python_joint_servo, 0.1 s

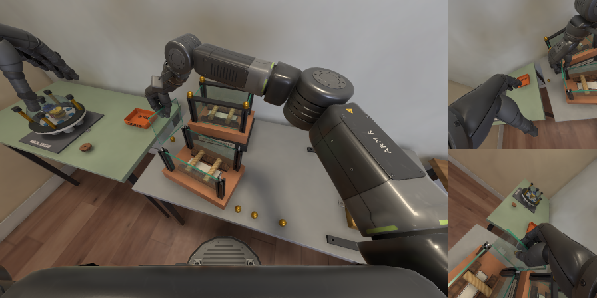R joints 94 -4 -84 64 93 -59 -4, 487 202 310, 0 2 -100, 32 95 2, 0, tips 15 39 125, 20 56 125, 4 52 125, -12 50 121, -28 50 110. L joints 87 73 -38 116 85 -106 37, 372 359 472, 0 0 -100, -100 0 0, 96, tips 15 12 123, 21 -106 124, 4 -106 125, -13 -107 122, -28 -104 102. Torso joints 364. Base. Head 0 51. Camera 70 4 650, 62 0 -79, 0 -100 0
right.servo_j([1.636, -0.067, -1.463, 1.118, 1.626, -1.021, -0.067])
right.gripper.move(0.000)
right.move_thumb(0.015, 0.039, 0.125)
right.move_index(0.020, 0.056, 0.125)
right.move_middle(0.004, 0.052, 0.125)
right.move_ring(-0.012, 0.050, 0.121)
right.move_little(-0.028, 0.050, 0.110)
left.servo_j([1.526, 1.266, -0.672, 2.020, 1.492, -1.857, 0.654])
left.gripper.move(0.096)
left.move_thumb(0.015, 0.012, 0.123)
left.move_index(0.021, -0.106, 0.124)
left.move_middle(0.004, -0.106, 0.125)
left.move_ring(-0.013, -0.107, 0.122)
left.move_little(-0.028, -0.104, 0.102)
torso.move(0.364)
base.move(0.000, 0.000, 0.000)
head.move(-0.001, 0.898)

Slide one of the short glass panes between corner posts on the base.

right.servo_j([1.606, -0.074, -1.460, 1.099, 1.635, -1.025, -0.124])
right.move_thumb(0.015, 0.056, 0.118)
right.move_index(0.020, 0.046, 0.121)
right.move_middle(0.004, 0.047, 0.122)
right.move_ring(-0.012, 0.049, 0.121)
head.move(0.000, 0.897)
